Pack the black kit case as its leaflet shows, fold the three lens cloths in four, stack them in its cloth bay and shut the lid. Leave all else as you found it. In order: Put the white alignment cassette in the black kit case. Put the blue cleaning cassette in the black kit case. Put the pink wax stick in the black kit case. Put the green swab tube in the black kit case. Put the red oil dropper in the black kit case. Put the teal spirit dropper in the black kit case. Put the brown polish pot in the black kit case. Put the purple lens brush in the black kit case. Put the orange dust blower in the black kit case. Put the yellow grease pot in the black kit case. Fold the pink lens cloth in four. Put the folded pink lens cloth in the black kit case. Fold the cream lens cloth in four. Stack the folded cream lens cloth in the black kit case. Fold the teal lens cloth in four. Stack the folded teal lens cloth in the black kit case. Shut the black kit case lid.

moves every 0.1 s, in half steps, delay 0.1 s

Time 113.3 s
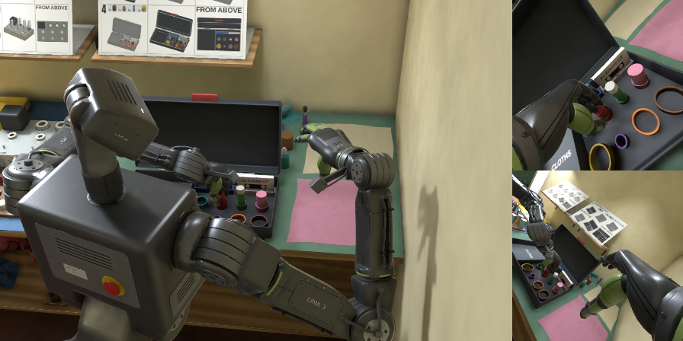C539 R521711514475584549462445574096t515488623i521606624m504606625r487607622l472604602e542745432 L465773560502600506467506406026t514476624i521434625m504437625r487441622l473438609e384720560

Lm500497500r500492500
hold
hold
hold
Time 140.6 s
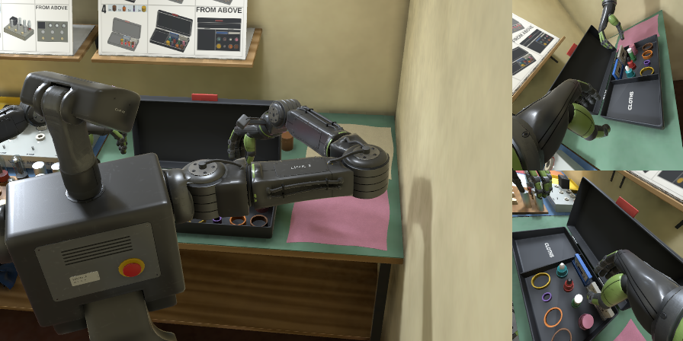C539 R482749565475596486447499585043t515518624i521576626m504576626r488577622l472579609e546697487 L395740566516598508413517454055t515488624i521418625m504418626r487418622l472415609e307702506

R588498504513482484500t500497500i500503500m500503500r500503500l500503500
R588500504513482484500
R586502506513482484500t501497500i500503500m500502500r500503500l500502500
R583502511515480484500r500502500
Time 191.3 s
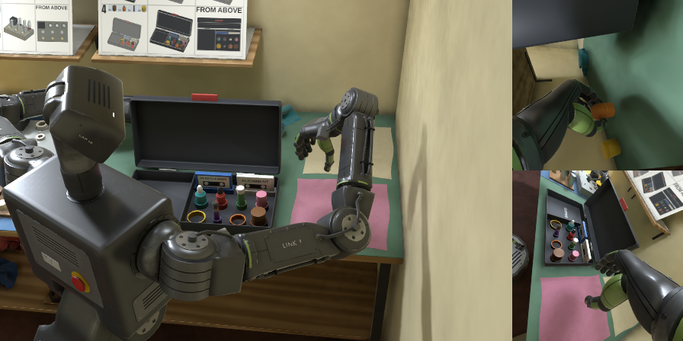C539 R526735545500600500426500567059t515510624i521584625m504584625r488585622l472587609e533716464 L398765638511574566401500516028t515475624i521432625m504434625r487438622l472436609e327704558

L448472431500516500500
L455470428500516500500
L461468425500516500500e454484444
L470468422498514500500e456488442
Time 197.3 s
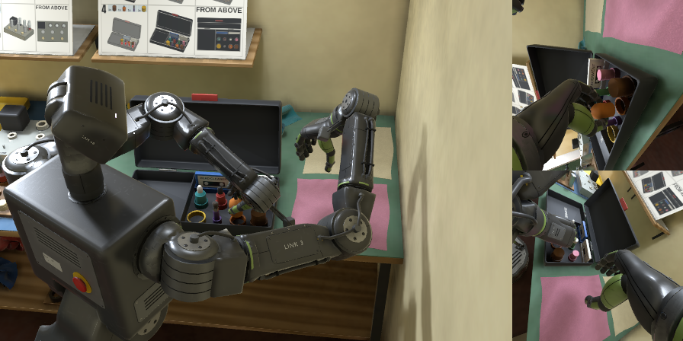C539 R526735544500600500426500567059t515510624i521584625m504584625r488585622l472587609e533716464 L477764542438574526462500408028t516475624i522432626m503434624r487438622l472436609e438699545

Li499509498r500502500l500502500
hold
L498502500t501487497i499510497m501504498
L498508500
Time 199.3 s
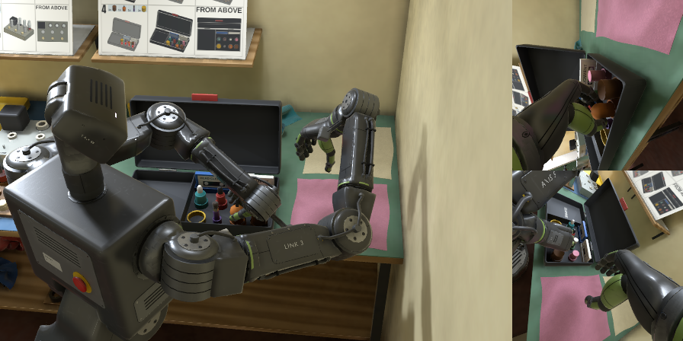C539 R526735544500600500426500567059t515510624i521584625m504584625r488585622l472587609e533716464 L477770542438574526461500408026t515475624i522432626m504434624r487440622l472438609e438706545

hold
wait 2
L498498502
hold
L500502502
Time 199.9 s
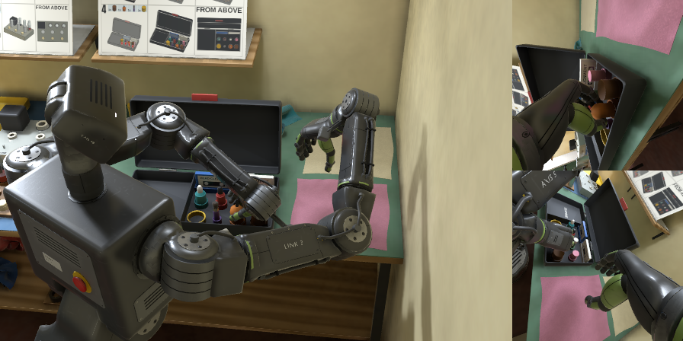C539 R526735544500600500426500567059t515510624i521584625m504584625r488585622l472587609e533716464 L477770542438574526461500408026t515475624i522432626m504434624r487440622l472438609e438706545

L498504500
L496506499
L496508501
L496508501
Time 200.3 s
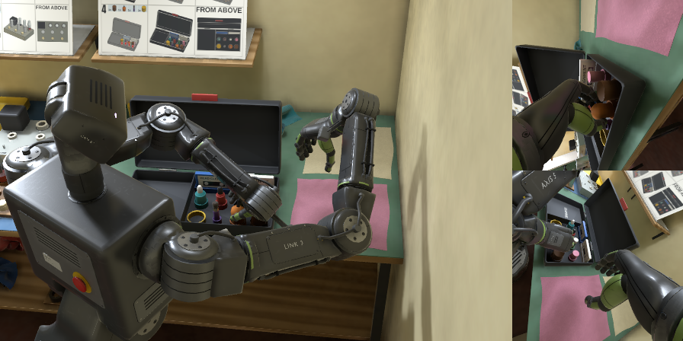C539 R526735544500600500426500567059t515510624i521584625m504584625r488585622l472587609e533716464 L478771542438574526461500408026t515475624i522432626m504434624r487440622l472438609e438706545

L496506499
L496506497
L498506498e498518498
L498506500
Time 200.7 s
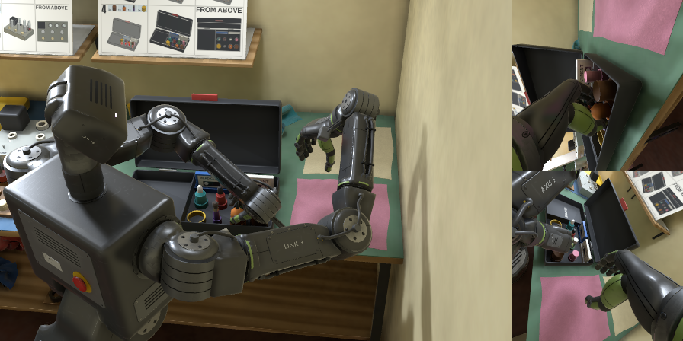C539 R526735544500600500426500567059t515510624i521584625m504584625r488585622l472587609e533716464 L477773542438574526461500408026t515475624i522432626m504434624r487440622l472438609e438707545

hold
L498504500
L498498500
hold
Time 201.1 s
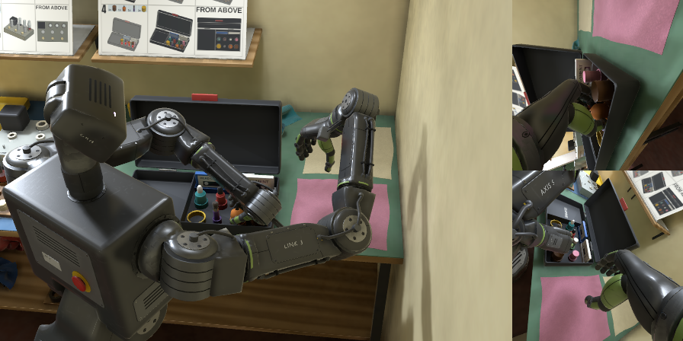C539 R526735544500600500426500567059t515510624i521584625m504584625r488585622l472587609e533716464 L477773542438574526462501408026t514475624i521433625m504434624r487440622l472438609e438709545

hold
R496496499
hold
hold
Lt501492499i500505499m500502500
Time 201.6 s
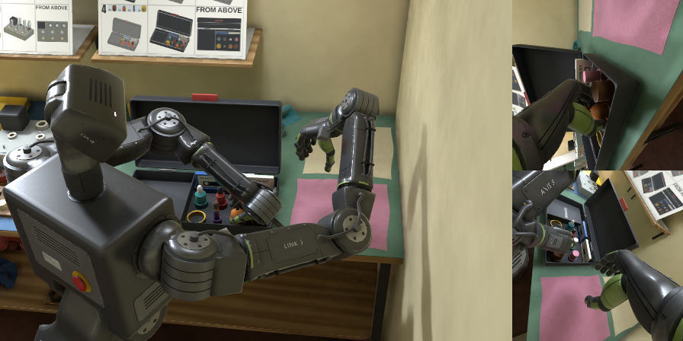C539 R526735544500600500426500567059t515510624i521584625m504584625r488585622l472587609e533716464 L477773542438574526461500408027t515475624i521433625m504434624r487440622l472438609e437709545

Lt500499500i500501500m500501500
Lt500502500i500498500m500498500r500498500l500498500
Lt500504500i500496500m500496500r500495500l500495500
Lt500504500i500495500m500495500r500495500l500495500
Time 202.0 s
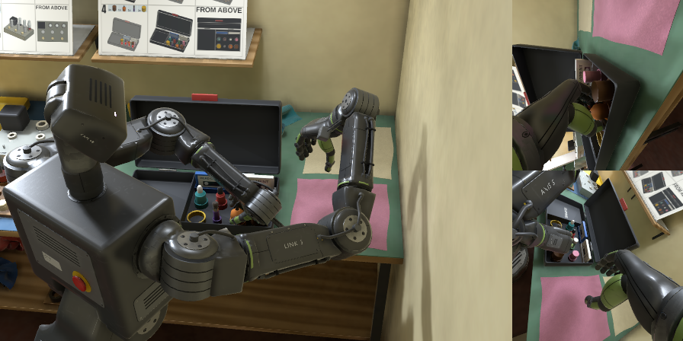C539 R526735544500600500426500567059t515510624i521584625m504584625r488585622l472587609e533716464 L477773542438574526461500408030t514478625i522431626m504433625r487439622l472437609e437709545

Li500497500r500496500l500496500
hold
hold
Lt501503500
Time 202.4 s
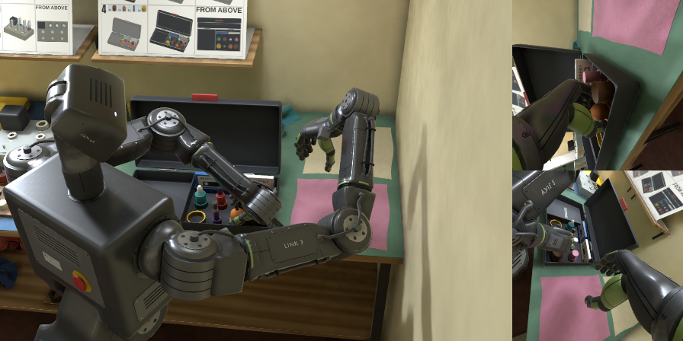C539 R526735544500600500426500567059t515510624i521584625m504584625r488585622l472587609e533716464 L478773542438574526461500408036t514480625i522427626m503429625r487434622l472432609e437709545

hold
hold
Lt501502500
Lt502502499
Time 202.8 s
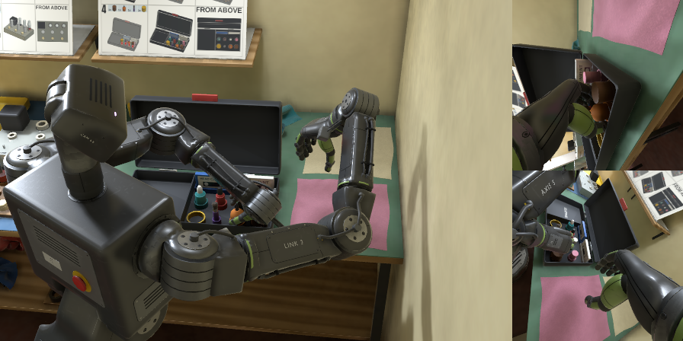C539 R526735544500600500426500567059t515510624i521584625m504584625r488585622l472587609e533716464 L477773542438574526461500408038t514481624i522427626m503429625r487434622l472432609e437709545

hold
hold
hold
hold
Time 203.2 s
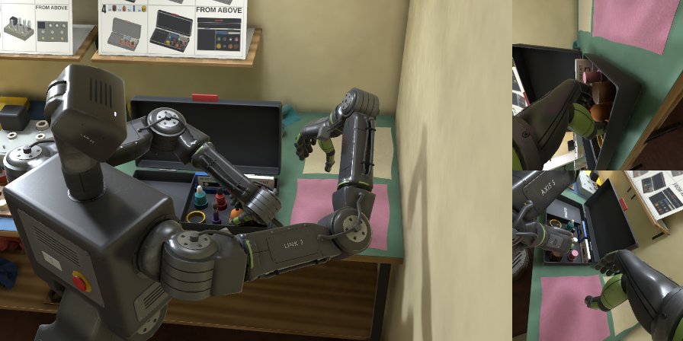C539 R526735544500600500426500567059t515510624i521584625m504584625r488585622l472587609e533716464 L477773542438574526461500408038t515481623i522427626m503429625r487434622l472432609e437709545

Lt501501501
hold
hold
hold
Lt502499500
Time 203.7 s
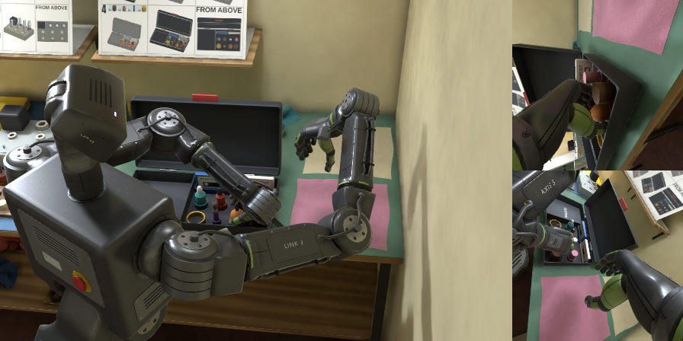C539 R526735544500600500426500567059t515510624i521584625m504584625r488585622l472587609e533716464 L477773542438574526461500408039t514482624i522427626m503429625r487434622l472432609e437709545

hold
L496496499
L498492500t501499500
L498482502t501499500e504484499
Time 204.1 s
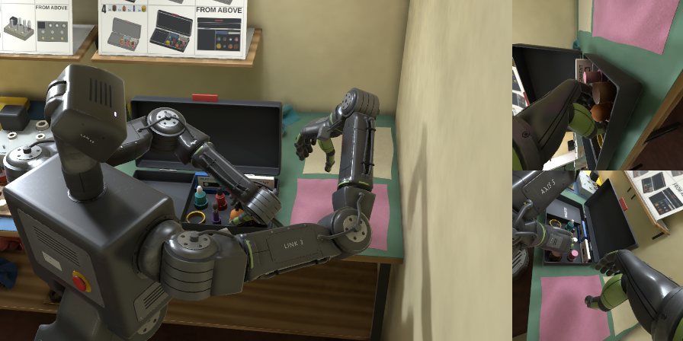C539 R526735544500600500426500567059t515510624i521584625m504584625r488585622l472587609e533716464 L477773542438574526461500408039t516482624i522427626m503429625r487434622l472432609e437709545

L498474502t500499500e504472501
L498464502t499499500e506464499
L496456501t499500500i500499500m500499500r500494500l500494500e504460501
L493446503500504500500t499499500m500498500r500492500l500492500e497454508
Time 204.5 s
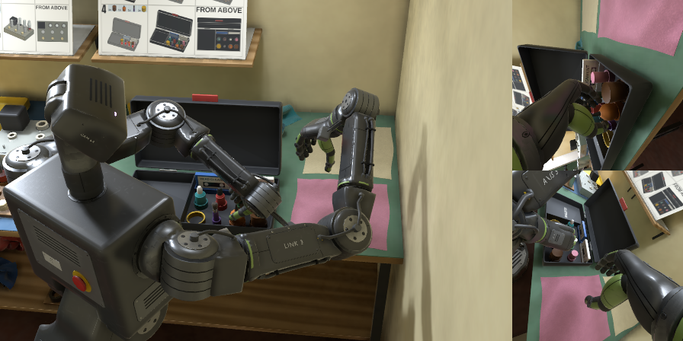C539 R526735544500600500426500567059t515510624i521584625m504584625r488585622l472587609e533716464 L478767542438574526461500408038t515481624i522427626m503429625r487434622l472432609e438704545

L489446504500508500500t500501500i499498500m500497500r500492500l500492500e490456513
L484446510500516500500e480458521
L479450515500522500500i500498500m501497500r500497500l500497500e471468530
L473462518500528500500t500501500e462476536
